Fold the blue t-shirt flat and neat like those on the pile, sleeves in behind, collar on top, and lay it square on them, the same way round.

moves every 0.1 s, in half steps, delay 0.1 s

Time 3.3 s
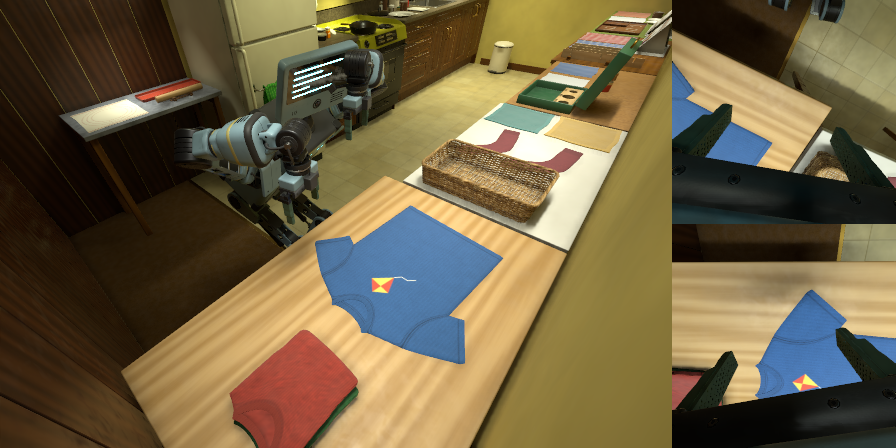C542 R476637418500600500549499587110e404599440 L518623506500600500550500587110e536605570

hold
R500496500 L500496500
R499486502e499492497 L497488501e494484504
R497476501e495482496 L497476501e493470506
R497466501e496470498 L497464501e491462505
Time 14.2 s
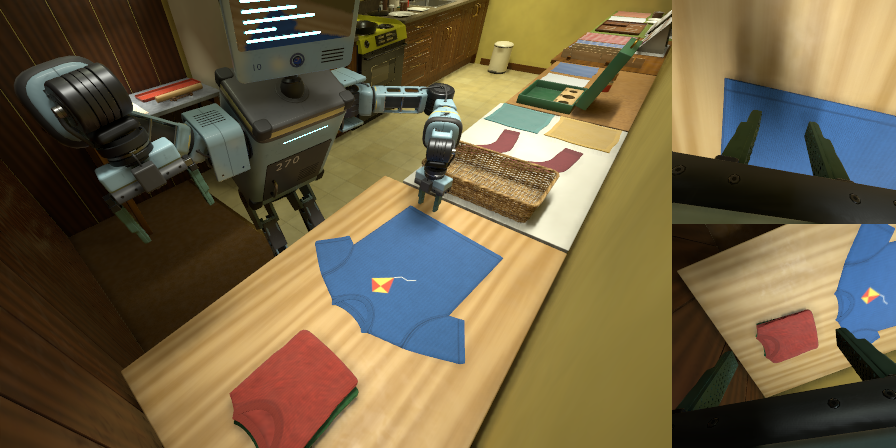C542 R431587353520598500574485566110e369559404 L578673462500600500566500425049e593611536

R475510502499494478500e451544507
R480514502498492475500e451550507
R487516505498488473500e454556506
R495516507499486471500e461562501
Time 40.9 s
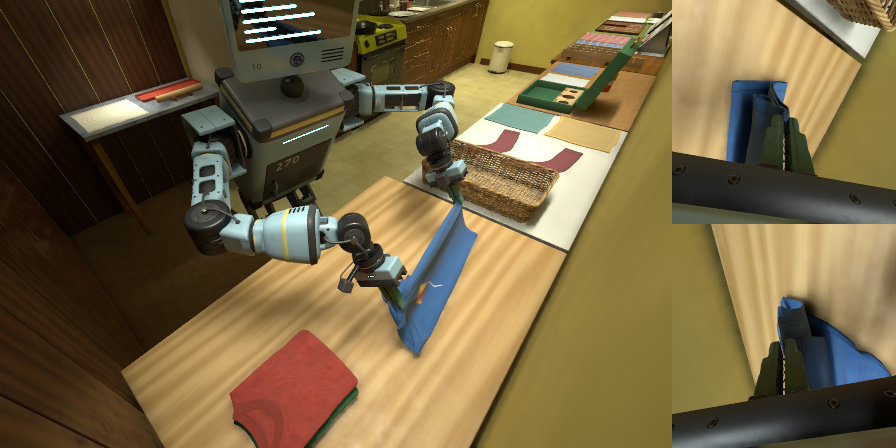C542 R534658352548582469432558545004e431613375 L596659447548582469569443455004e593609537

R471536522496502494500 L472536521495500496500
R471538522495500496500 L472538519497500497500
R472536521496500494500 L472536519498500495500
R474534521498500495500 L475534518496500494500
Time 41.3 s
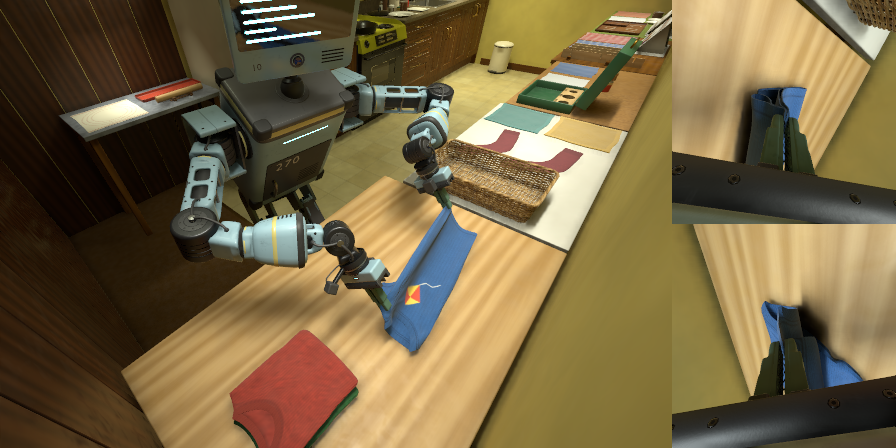C542 R528667357551579466434562543004e423617374 L590667451551579466566439457004e593613539

R474532519498500495500 L476534516496500494500
R475532518496500494500 L478534517496500494500
R478532517496500494500 L478530515498500495500
R480526516 L479526513498500495500
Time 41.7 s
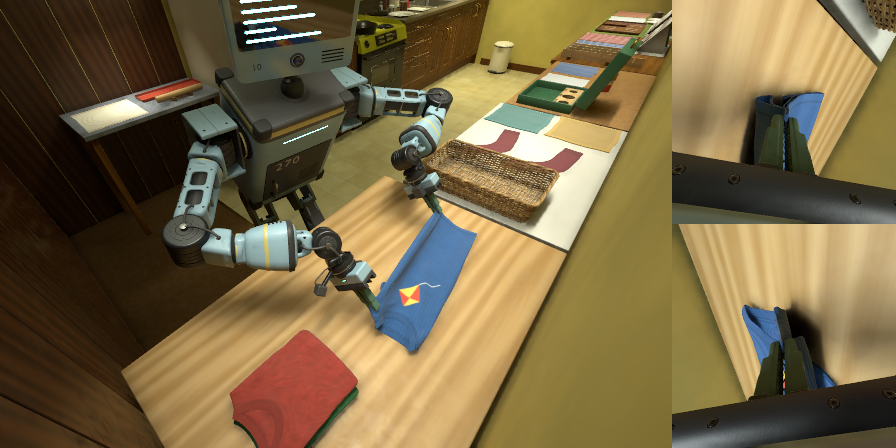C542 R522674361555575464437566542004e416622374 L585674455555576464563434458004e593617540

R481524514497500497500 L481526514498502495500
R484522513497500497500 L484522513497500497500
R484518513497500497500 L485518511497500497500
R486514512 L485516509e500506496
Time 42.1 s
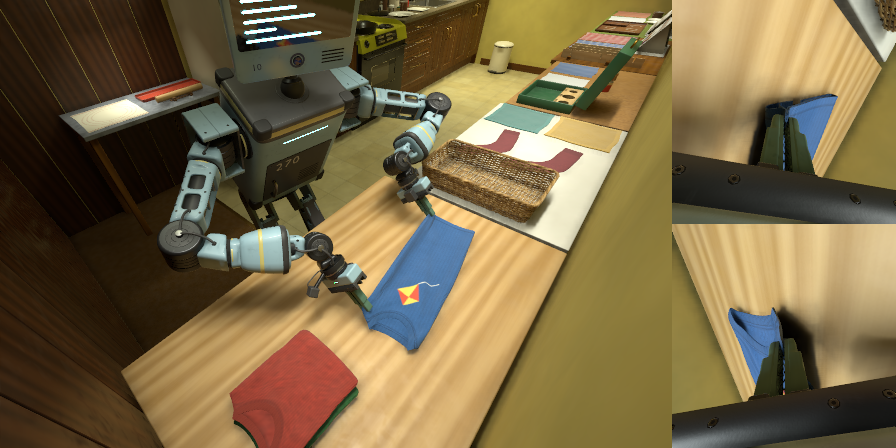C542 R518680364557573462439569540004e411626374 L581680457557573462561431460004e592621539

R487514510499500497500 L487512510499500497500
R488512508 L488510508
R491508507 L489510506
R492508508 L489508506
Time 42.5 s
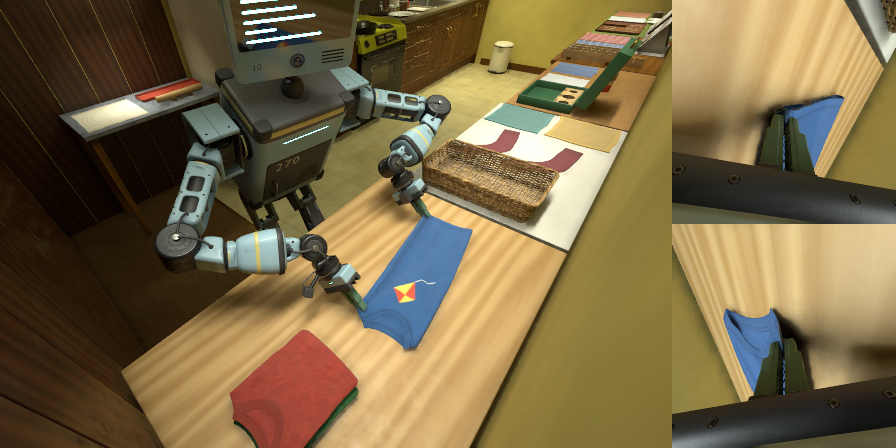C542 R515683366558571461441570540004e408628375 L578683459558571461559430460004e592623539

R491508507499500497500e493500501 L491508507498500499500
R494504504 L494504504
R499500502500500500500
hold
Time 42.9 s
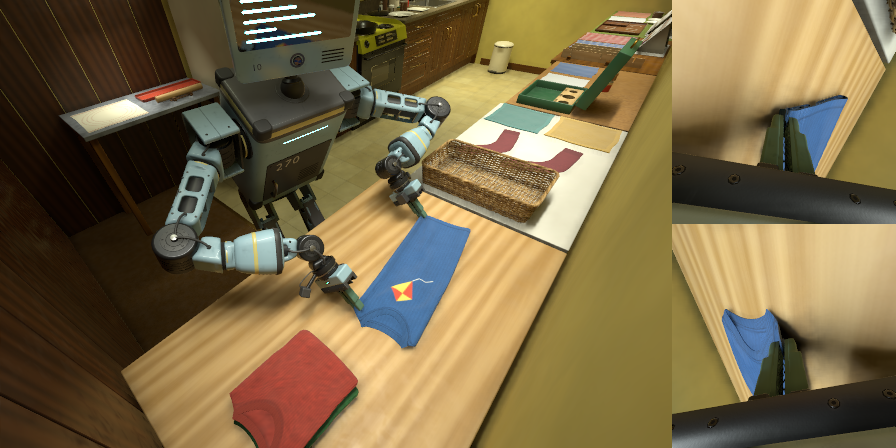C542 R513684367559570461442571539004e407628375 L576684461559571460559429461004e592625539

R500500500
hold
hold
R500496500500500500509 L500498500500500500509
R501494498500500500510 L503494499500500500510
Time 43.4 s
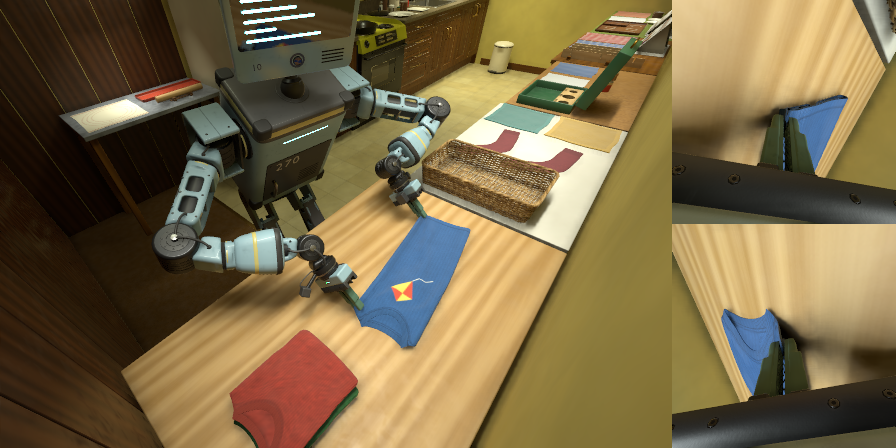C542 R513684368559571461441571540004e407628375 L576684461559571460559429461004e592625538

R503494499 L503494499
R502496501500500500505 L500496500500500500505
R499498502 L497496501
R495498502500500500503 L497498503502500501503
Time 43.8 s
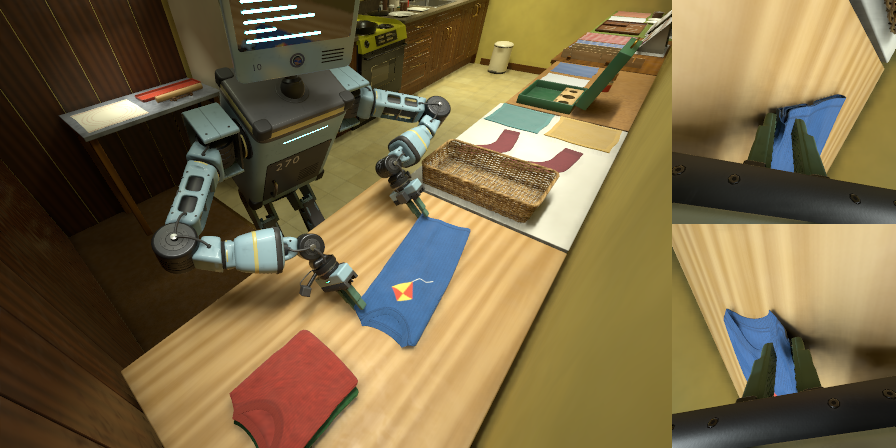C542 R514683368559571461441571540019e407628375 L576683460558571460559429461019e592624539

R491498505501500503500 L493498506
R491498507 L491498507501500503500
R488498508502500505500 L488498508502500505500
R485500509506500507503 L485498509506500507503
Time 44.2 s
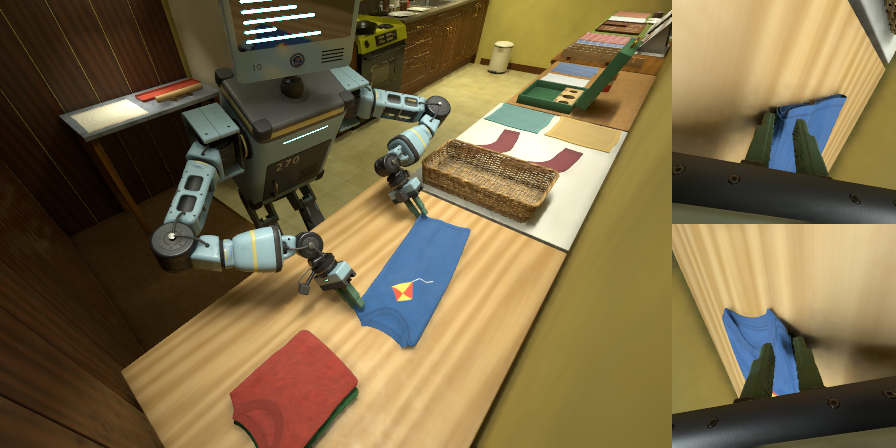C542 R512682369558572461440570540022e406627375 L574683461558572461560430460022e592624539

R483498510507500509500 L484498513509500510500
R479498513507500514500 L481498514510500513500
R481496514511500515500 L481496514509500515500
R484492513513500516505 L481492514511500515505
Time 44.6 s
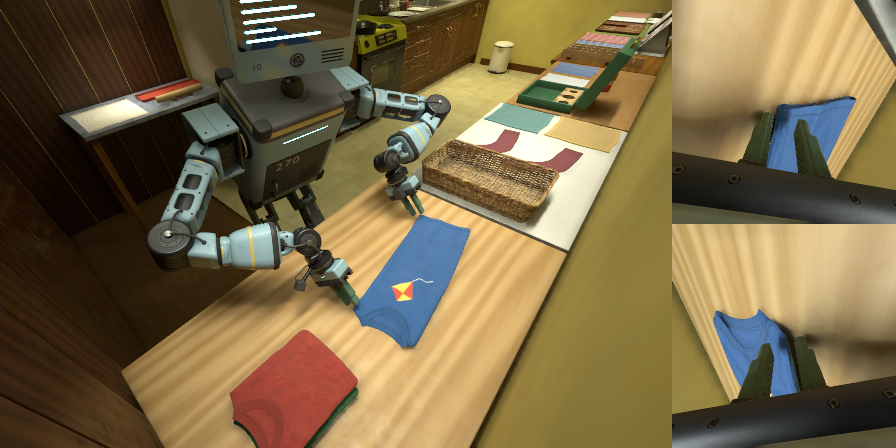C542 R508682371552578465435563543025e405625374 L571682464552578465565437456025e592623539

R482480512512500518500 L481480514512500518500
R482468512511500520504 L485468511514500519504
R487460510511500520500 L487460510514500519500
R493458506514502519504 L491458505512498518504e505466504
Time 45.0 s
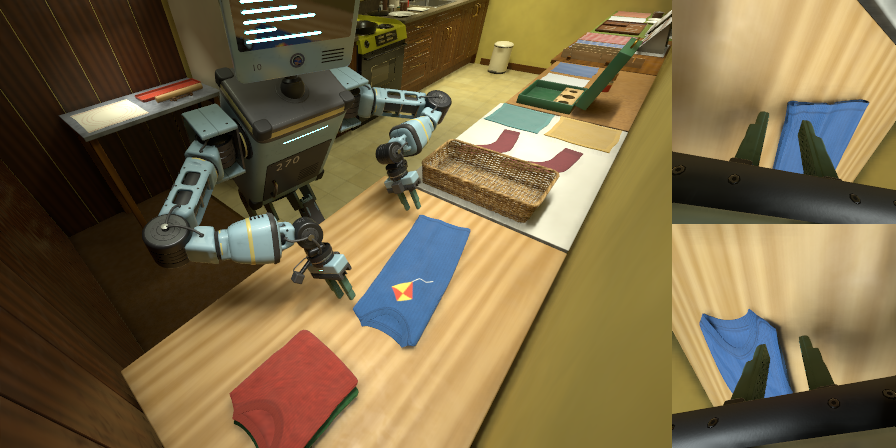C542 R504678374541587472428550548034e407620373 L567678467541587473572451451034e592619541

R497458501512502518500 L497458501512498518500e505464504
R501462498510500517503 L503460499512500518503
R504462495511500515500 L503462499511500515500
R504460495509500515503 L503462497509500515503
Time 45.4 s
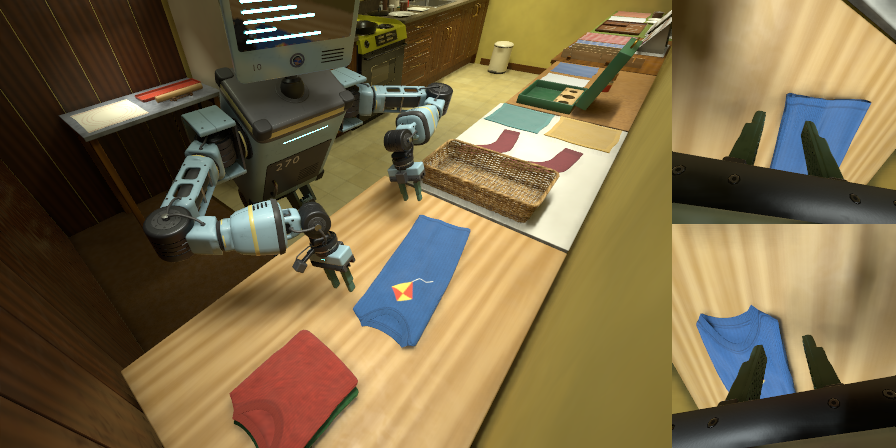C542 R503669375528594481422534552041e412613373 L566669468528594481578466448041e593612542

R507462494509500515500 L507460494509500515500
R509466495510500513500e528474501 L507464494508500512500
R505478498 L504478495506500507500
R500492500501500503500
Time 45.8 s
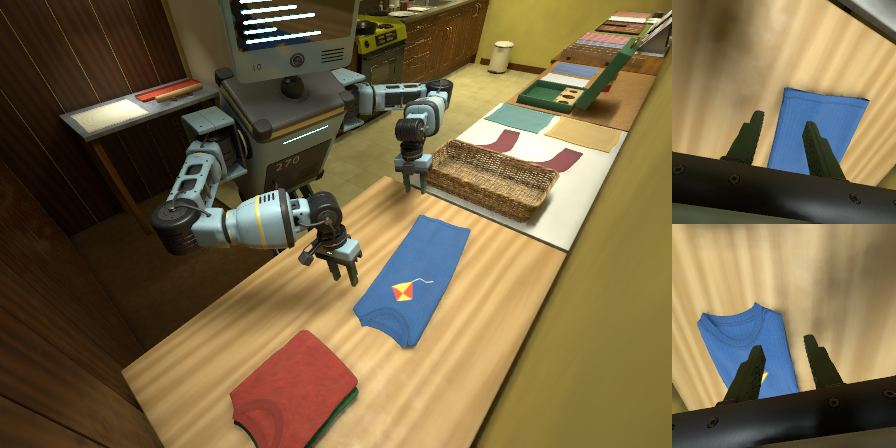C542 R505660374518598488419522554044e418608373 L567660467518598487581478446044e593608541

hold
R501500498
hold
hold
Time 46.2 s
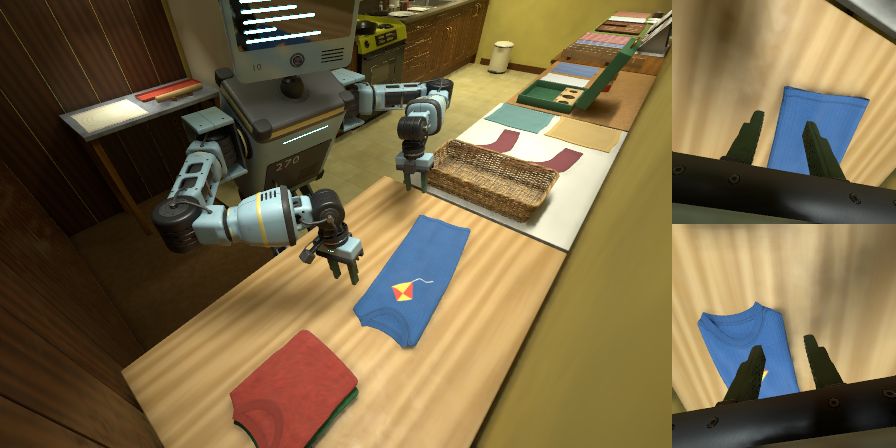C542 R505659374517598489419521555044e418607373 L567659467517598489581479446044e593607541

R500502500
L502502501
R501502498
hold
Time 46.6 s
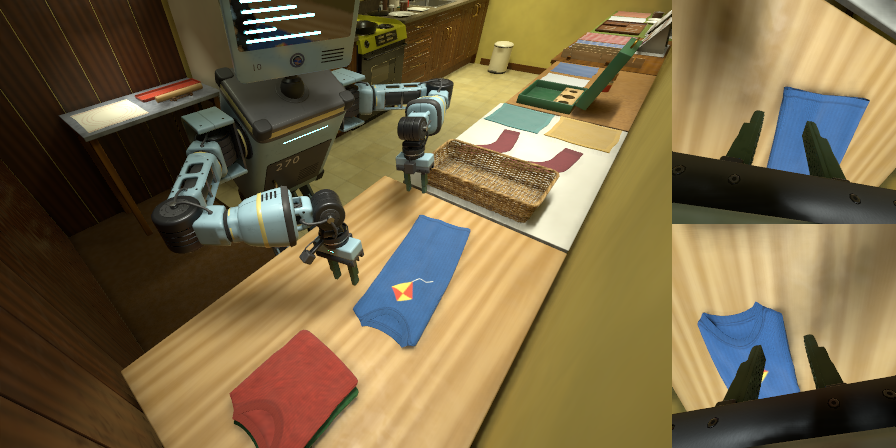C542 R505659374517598489419521555044e419607373 L567660467517598489581479446044e593607541

hold
hold
B504501500
B517502500
B532503500
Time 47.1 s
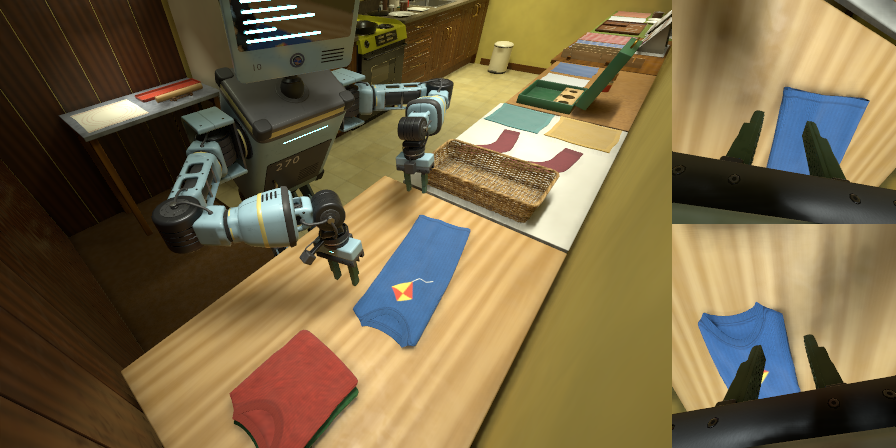C542 R505659373517598489419521554044e419607372 L567659467518598488581479446044e594607541

B540504500
B538505500
B525503500
hold
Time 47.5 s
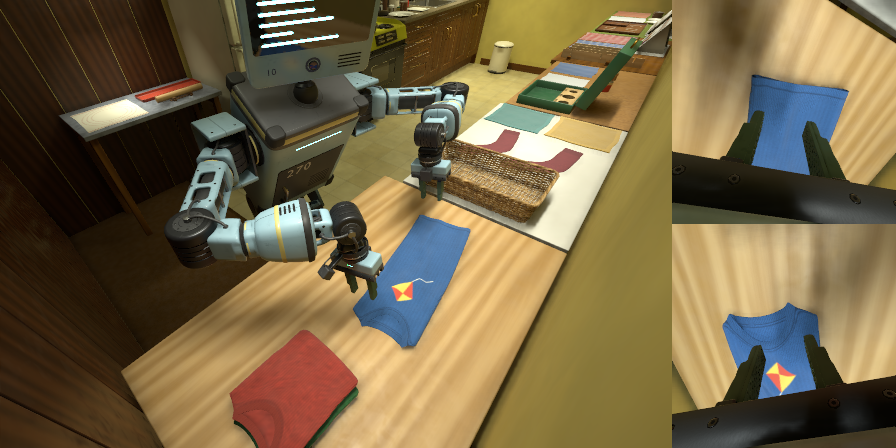C542 R517660362517598489419520555044e430607362 L579660455517598489581480446044e605607530

hold
hold
R500500500
hold
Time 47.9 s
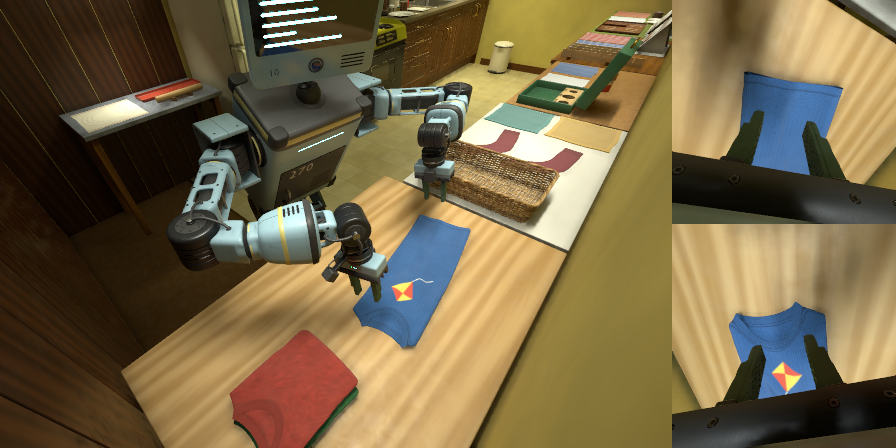C542 R517659361517598489419521555044e431607360 L580659454518598488581479446044e606607528

hold
hold
hold
hold
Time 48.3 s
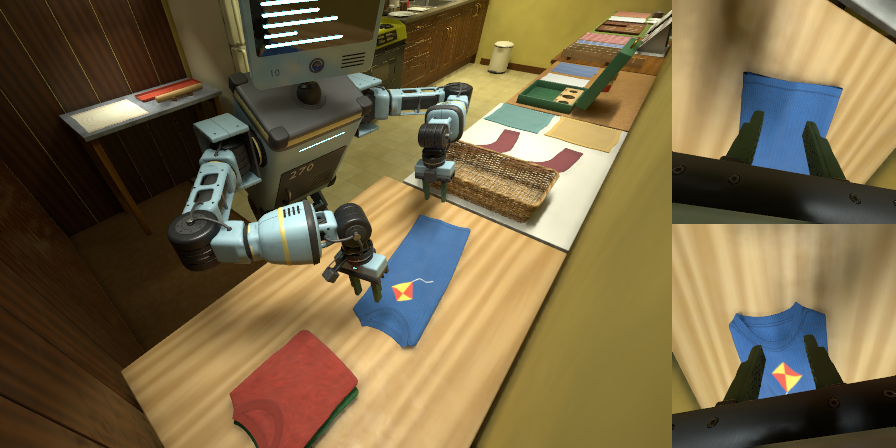C542 R518659361517598489419521555044e431607360 L580660454517598489581479446044e606607528

R502500505502506501500 L504500491502506501500
R503500512502514501500 L510500482502514501500
R506500516502518501500 L511500479502518501500
R506502518502518501500 L509502478502518501500
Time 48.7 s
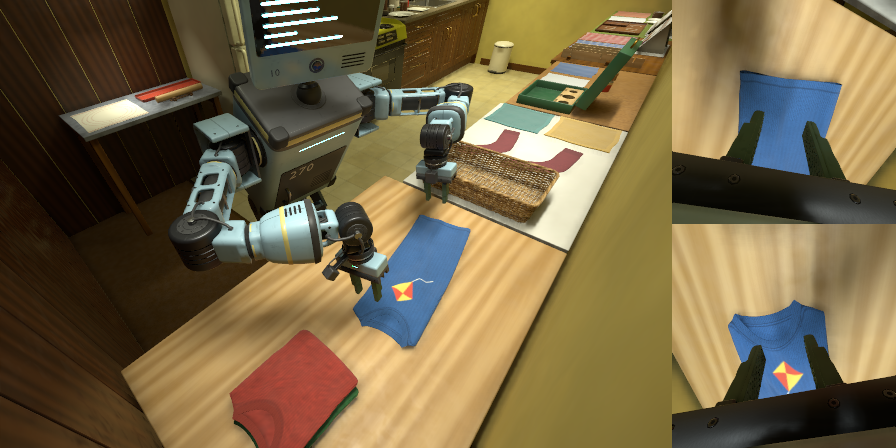C542 R518659362516598489422520559044e432607360 L581660452516598489578480441044e606607527

R506502518503518499500 L510502476503518499500
R506502518504518500503 L510500476503518499503
R507500518504520502500 L510500476502520501500
R507500520504522502500 L511502474502522501500
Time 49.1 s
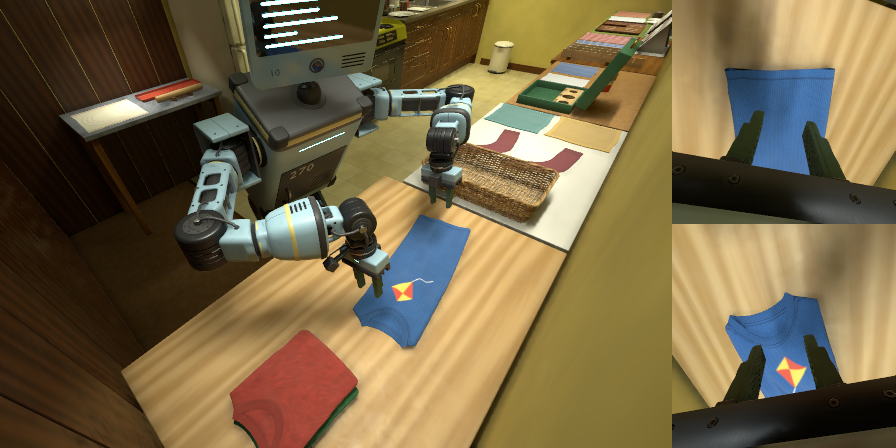C542 R519660366515598488431519570047e435607360 L583660447515598488569481431044e606608524

R508502521503524499500 L512504472504524502500
R508504523504524502500 L511502470504524500500
R509504524504526502500 L510502467503526499500
R509504524504528500500 L512504468502528501500
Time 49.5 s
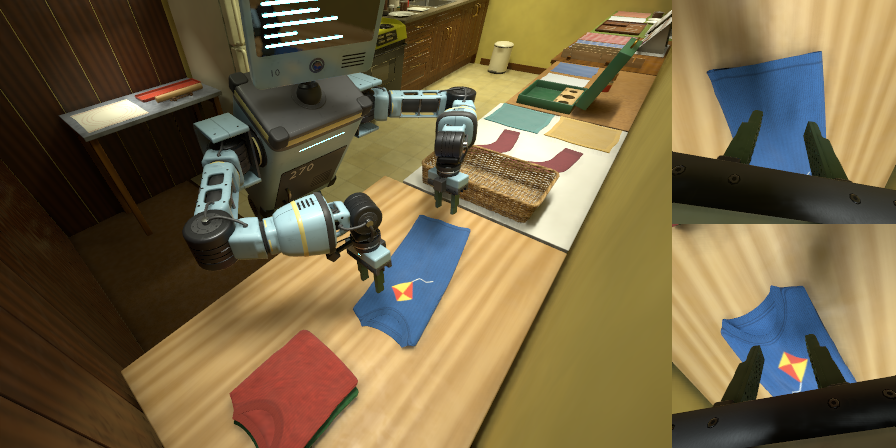C542 R521660371512599488444516581047e439608361 L586660441512599489556484419047e606608519

R510504528504528500500e520496504 L510506465504530502500
R512504529506530502503 L509504465504530500503
R513506530506532502500 L508506462504532500500
R513508531504534500500 L508506462504534500500e494496463
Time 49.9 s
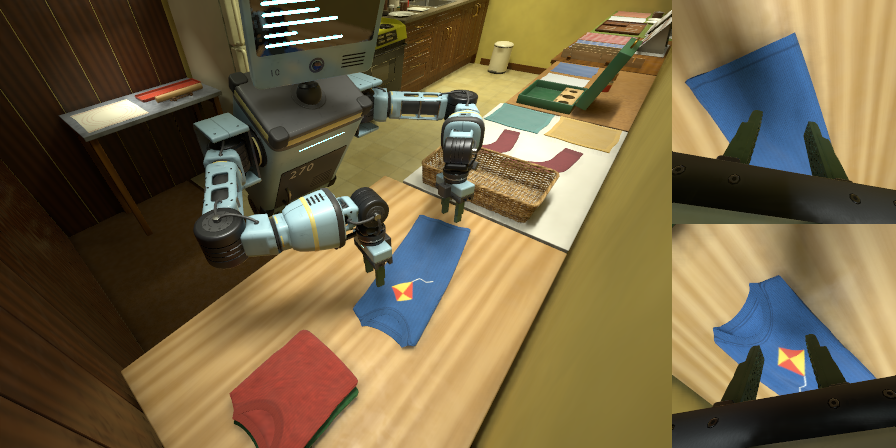C542 R523661377509599489464513592050e444608362 L588661433509599489536487408050e605608512

R514506532504534500500 L506506461504534502500e493494465
R514506532506536501500 L504506460504534502500
R516508533506536501500 L501508461504536500500
R516510535506536502503 L500510463506538501503
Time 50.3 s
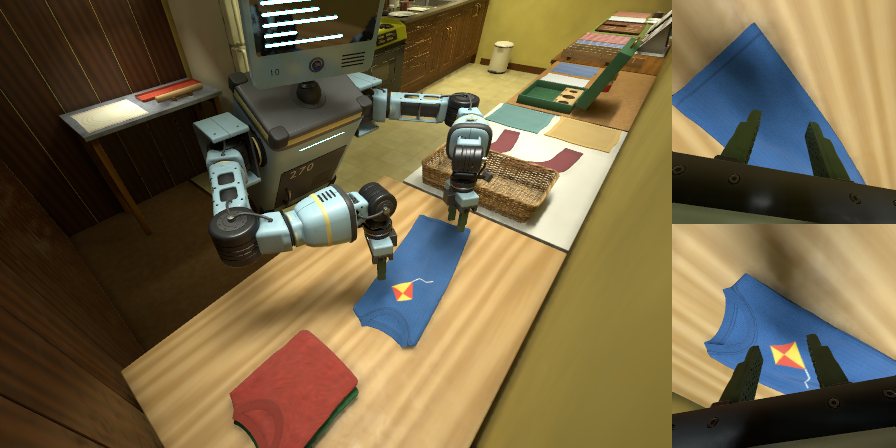C542 R527662384506599491489509599050e450609364 L589663425505599491511491401050e604608504

R516510535506538502500 L499508462506538501500
R516510533506538501500 L496508464504536500500
R516510533506536501500e526504511 L493510465504536502500
R516510533504536500500 L493510466504536502500
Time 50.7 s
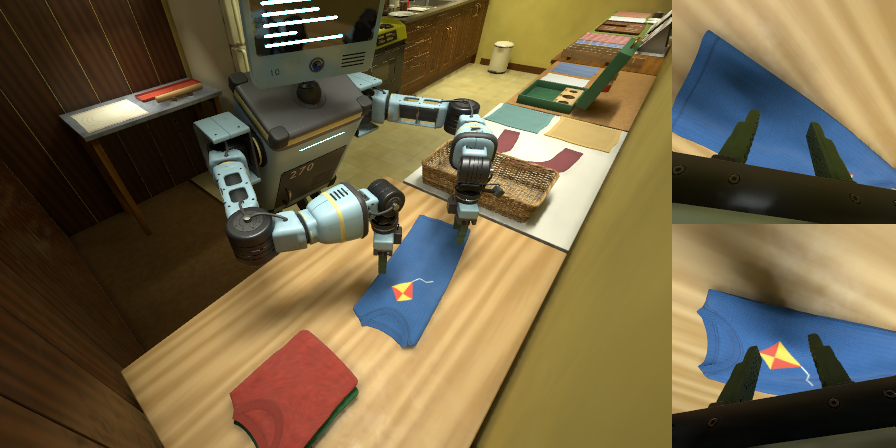C542 R530665391502600495518505598053e457611366 L589665416502600495482495402053e601609494

R516510533504534500500 L490510467504536500500
R516510533506534501503 L489510469504534500503
R515510530506532502500 L488510473504532500500
R516510529504528502500 L487510475504528502500
